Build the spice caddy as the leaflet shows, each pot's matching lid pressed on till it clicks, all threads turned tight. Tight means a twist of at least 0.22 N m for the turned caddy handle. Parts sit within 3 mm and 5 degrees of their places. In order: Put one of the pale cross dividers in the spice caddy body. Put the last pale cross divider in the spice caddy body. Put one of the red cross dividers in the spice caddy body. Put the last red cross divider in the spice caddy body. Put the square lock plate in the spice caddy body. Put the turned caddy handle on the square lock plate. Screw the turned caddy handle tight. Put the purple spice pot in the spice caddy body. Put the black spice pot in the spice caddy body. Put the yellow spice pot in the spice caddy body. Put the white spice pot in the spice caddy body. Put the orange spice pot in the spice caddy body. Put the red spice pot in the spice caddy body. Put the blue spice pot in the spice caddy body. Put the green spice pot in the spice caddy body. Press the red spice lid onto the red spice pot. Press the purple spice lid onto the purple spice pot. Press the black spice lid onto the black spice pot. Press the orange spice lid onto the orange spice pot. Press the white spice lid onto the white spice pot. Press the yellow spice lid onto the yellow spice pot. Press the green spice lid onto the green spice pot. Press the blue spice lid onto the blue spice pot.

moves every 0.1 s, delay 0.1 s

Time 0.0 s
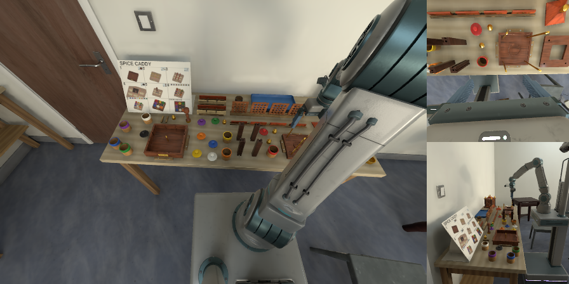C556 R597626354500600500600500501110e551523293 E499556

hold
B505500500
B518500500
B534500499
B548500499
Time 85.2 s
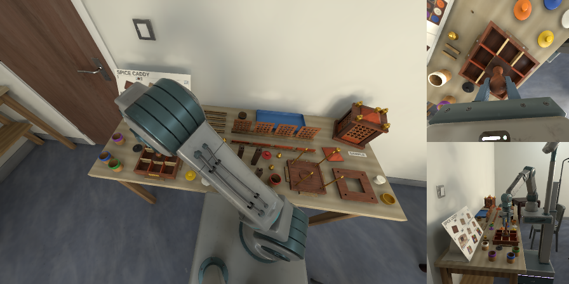C556 R432655349500600500547500412032e480548293 E509556

R500500500500556500500
R500500500500557500500
R500500500500555500500
R500500500500548500500
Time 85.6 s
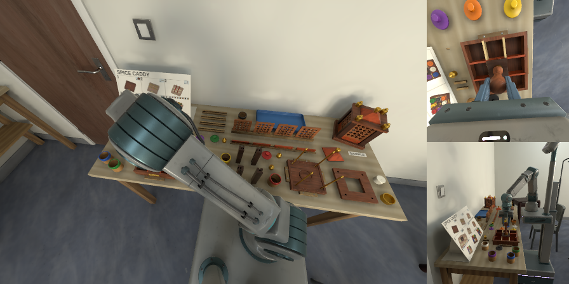C556 R432655349500600500469500405032e476550287 E509556

R501500500500537500500e488508487
R501500500500521500500
R501500500500508500500
hold
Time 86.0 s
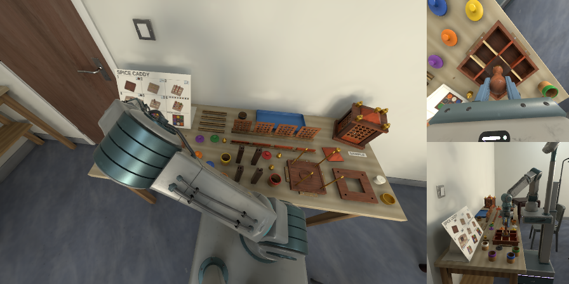C556 R432655349500600500425500434032e472553282 E509556

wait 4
R501501500
hold
hold
R501501500500492500514
R501501500500482500500
R501501500500466500500
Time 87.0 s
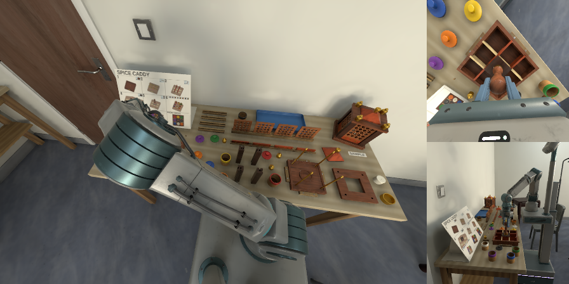C556 R432655349500600500427500432038e472553283 E509556

R500499500500453500500
R500499501500445500500
R500499500500444500500
R500500500500444500500
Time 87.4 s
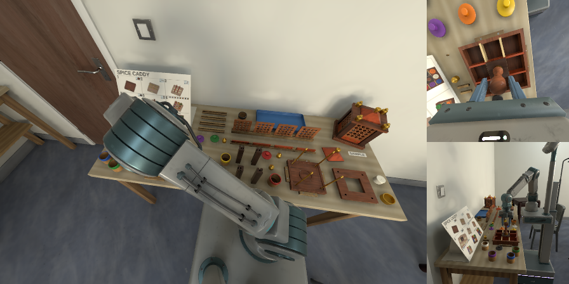C556 R432655349501600500478500402046e475551287 E509556

R500500500500444500500
R500500500500444500500
R500499500500444500500
R500499500500444500500
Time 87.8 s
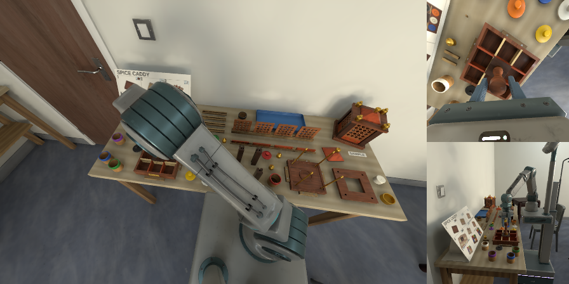C556 R432656349501600501555500417046e480548293 E509556

R500500500500444500500
R500500500500444500500
R500500500500444500500
R500500500500444500500
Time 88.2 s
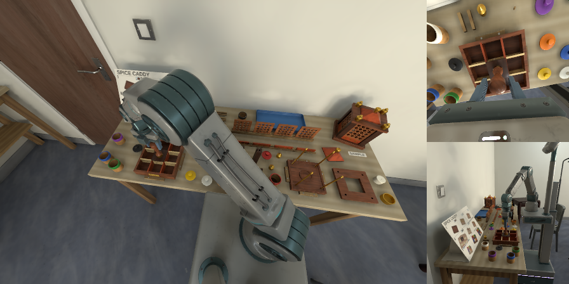C556 R432655349500600501596500472046e485547299 E509556

R500500500500444500500
R501500500500444499500e508500511
R501499500500444499500
R500500500500444500500
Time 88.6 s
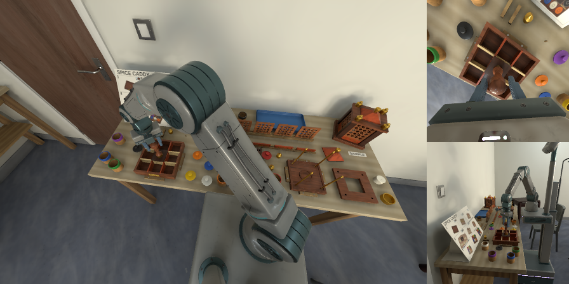C556 R432656349500600501581499558046e489547304 E509556

R500500500499444500500
R501500500500444500500
R500500500500444500500
R500500499500444500500
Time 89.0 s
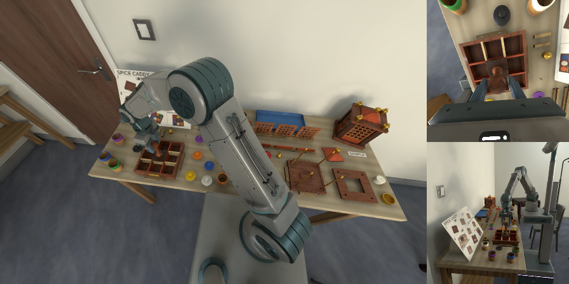C556 R432656349500600501515499599046e494548310 E509556

R500500500500444499500
R500500500500444499500
R500500500500444500500
R501500500500444500500
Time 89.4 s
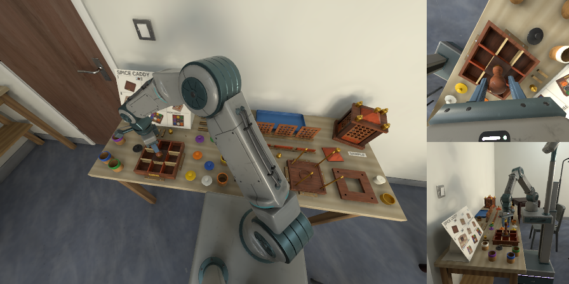C556 R432656349501600501439500579046e498549316 E509556

R501500500500444500500
R500500500500444500500
R500500500500444500500
R501500500500444500500
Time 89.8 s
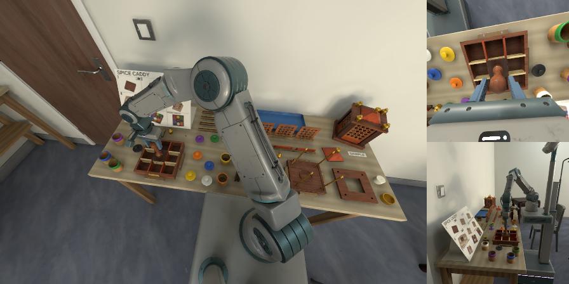C556 R432656349501600501401501511046e503552322 E509556

R501500500500444500500
R500500500500444500500
R500500500500445500500
R500500500500453499500
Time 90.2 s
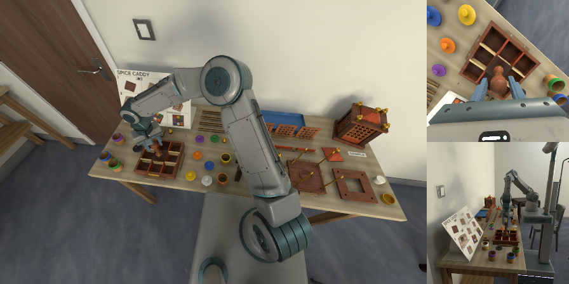C556 R432656349500600501423501436046e507556328 E509556

R500500500500464500460
R500500500499486500460
R500500499499509500465
R501500500500533500500
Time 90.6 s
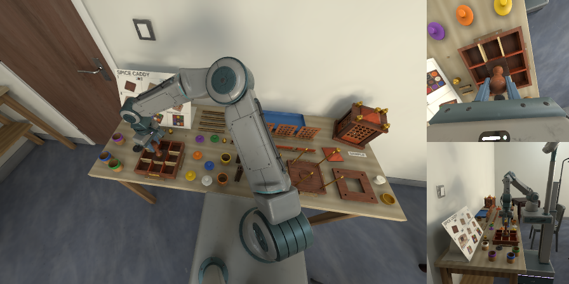C556 R432656349500600501463501407033e509559332 E509556

R500500500500548500500
R500500500500555500500
R500500500500557500500
R500500500500557500500
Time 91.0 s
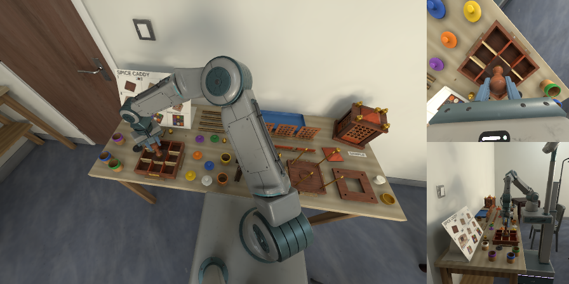C556 R432656349501600501424501436033e506556328 E509556

R500500500500557500500
R501500500500556500500
R501500500501556500500
R501500500501557500500
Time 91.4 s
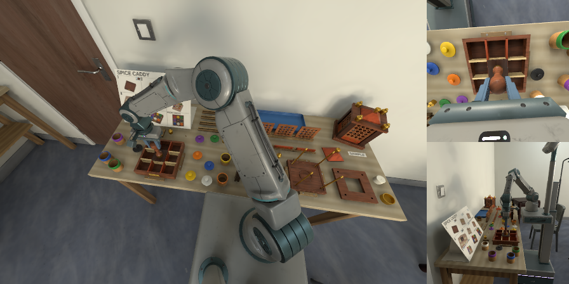C556 R432656349501600500402500521033e502552322 E509556

R501500500500557500500e487493482
R500500500500556500500
R500500500500556500500
R501500500500557500500
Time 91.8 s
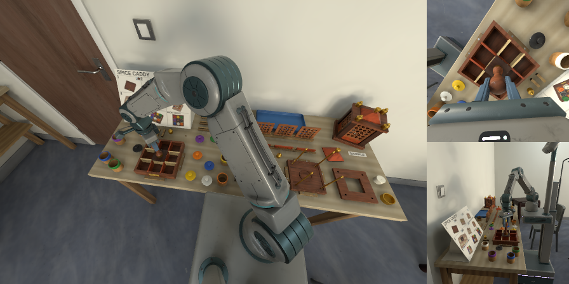C556 R432656349500600500448500585033e497549315 E509556

R501500500500557500500
R501500500500556500500
R501500500500556499500
R501500500500556499500
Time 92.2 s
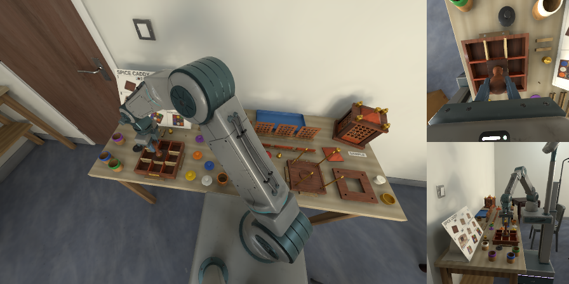C556 R432656349500600500525500597033e493547309 E509556

R501500500500557500500
R501500500501557500500
R501500500500556500500
R501500500500556500500
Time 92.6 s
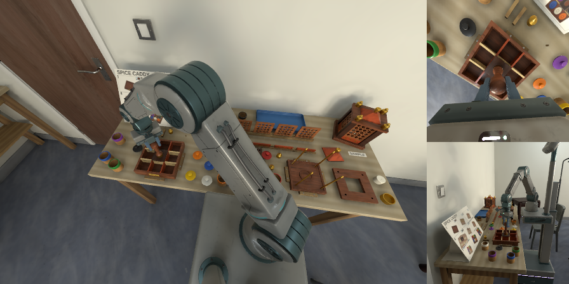C556 R432656349500600500588500548033e489547303 E509556

R501500500500556500500
R501500500500557500500
R501500500500557500500
R501500500500556500500
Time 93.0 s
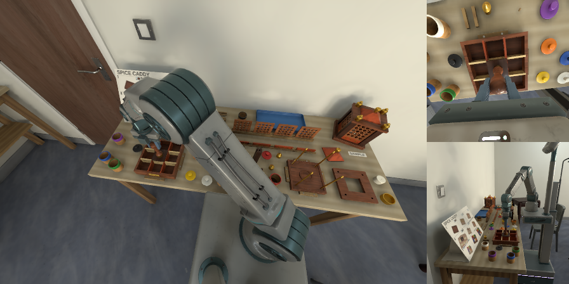C556 R432656349500600500596500470033e485547298 E509556

R501500500500556500500
R501500500500557500500
R501500500500557499500
R501500500500556499500e485507483
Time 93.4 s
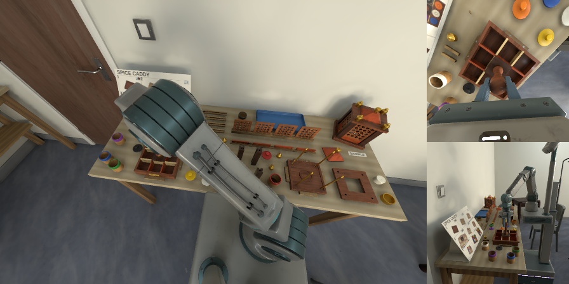C556 R432656349500600500544500410033e480548292 E509556

R501500500500556499500
R501500500500556500500
R501500500500555500500
R501500500500548500500
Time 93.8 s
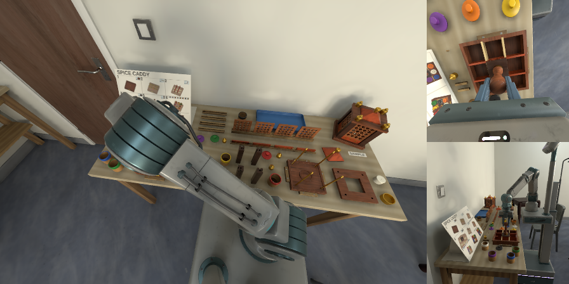C556 R432656349500600500466500406033e475551286 E509556

R501500500500537500500e488508488
R501500500500521500500
R501500500500508500500
hold
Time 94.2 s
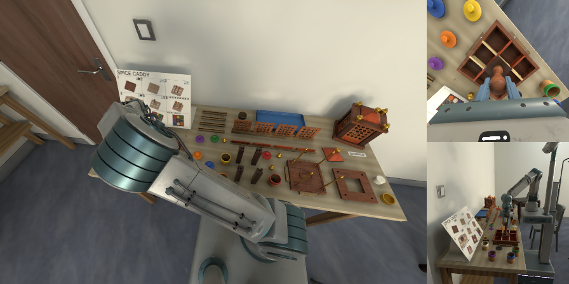C556 R432656349500600500424500435033e470554281 E509556

hold
R501500500500492500514
R501500500500482500500
R500500500500465500500
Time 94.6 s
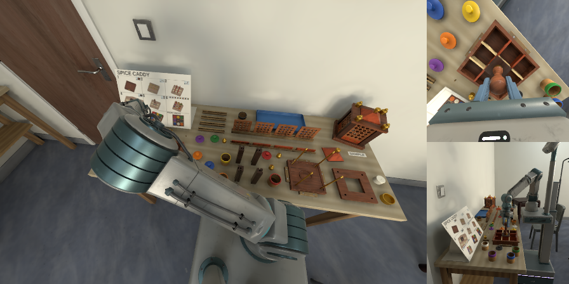C556 R432656349500600501424500435046e471554282 E509556

R500500500500451500500
R500500500500443500500
R500499500500442500500
R500500500500442500500
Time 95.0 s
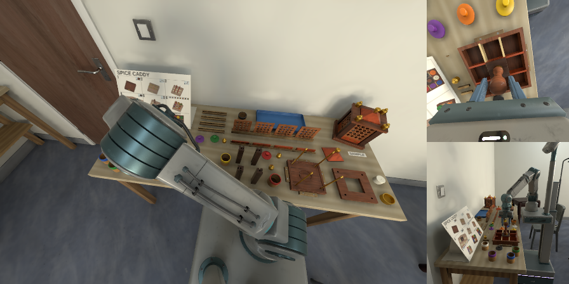C556 R432656349500600500477500403047e474551286 E509556

R500500500500442500500
R500500500500442500500
R500499500500441500500
R500499500500442500500
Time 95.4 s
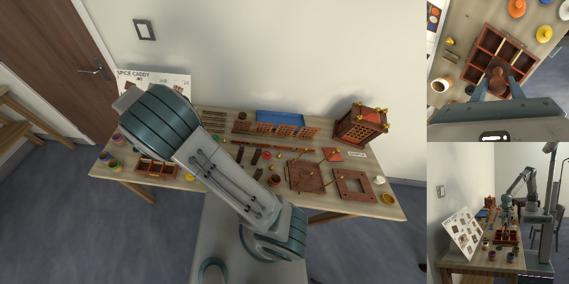C556 R432656349500600500556500417047e479549292 E509556

R501499500500442500500
R501500500500442500500e510499512
R500500500500442500500
R500500500500442500500
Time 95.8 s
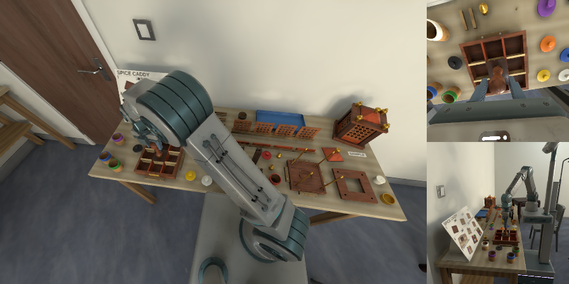C556 R432656349500600501599500486047e484547298 E509556

R500500500500442500500
R500500500500442500500
R500500500500442500500
R500500500500442499500
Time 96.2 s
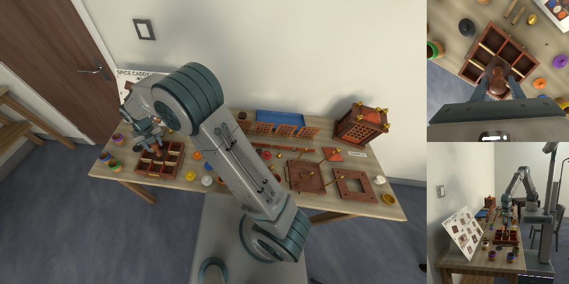C556 R432656349500600501583500555047e489547304 E509556

R501500500500442499500
R500500500500441500500
R500500500500442500500
R501500500500442500500
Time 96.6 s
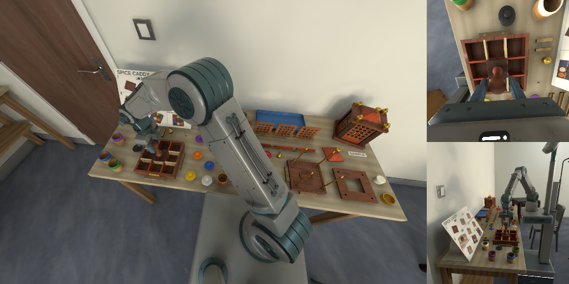C556 R432656349501600501504499600047e494548310 E509556

R500500499500442500500
R500500499500442500500
R500500500500442500500
R501500500500442500500e509505513
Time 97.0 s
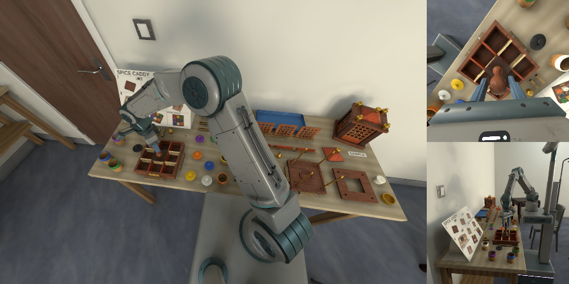C556 R432656349500600501429500571047e498549316 E509556

R501500500500442500500
R500500500500442500500
R500500500500443499500
R500500500500451499500
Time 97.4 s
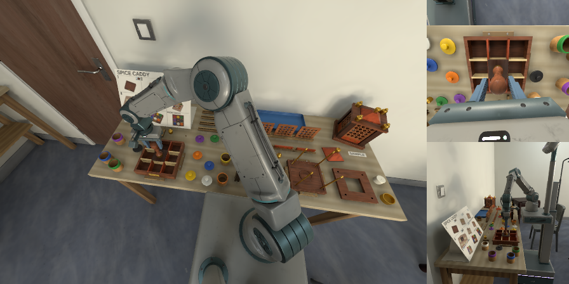C556 R432656349500600501400500495047e503552322 E509556

R500499500500464500460
R501500500500486500460
R500500500500509501467
R500500500500533501500
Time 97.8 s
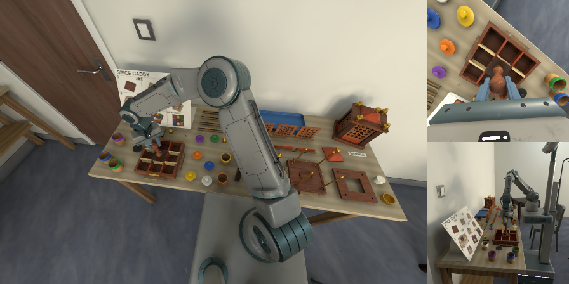C556 R432656349501600501415501447033e505555326 E509556

R500500500500550500500
R500500500500557500500
R501500500500558500500
R501500500500558500500
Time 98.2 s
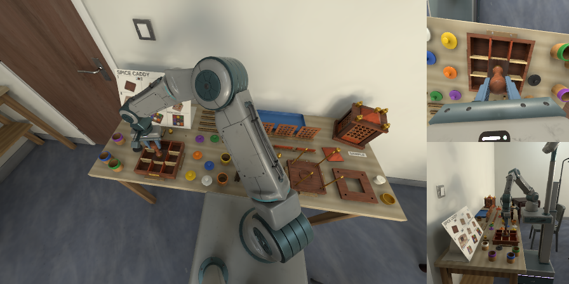C556 R432656349501600501400501505033e502552322 E509556

R501500500500559500500
R501500500500559500500
R501500500501558500500
R501500500501558500500
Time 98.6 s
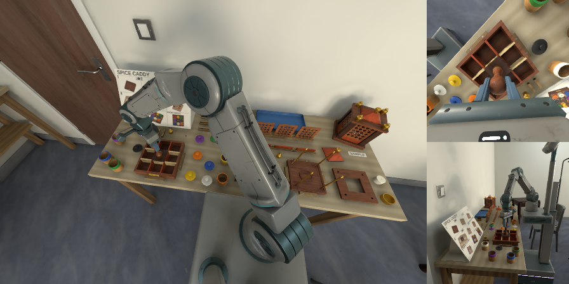C556 R432656349500600500437500577033e498549316 E509556

R501500500500558500500
R501500500500558500500
R501500500500558500500
R501500500500559500500
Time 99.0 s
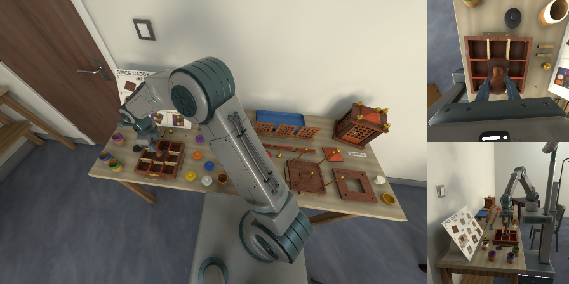C556 R432656349500600500514500599033e493548310 E509556

R501500500500559499500
R501500500500558499500e486500483
R501500500500558500500
R501500500500558500500
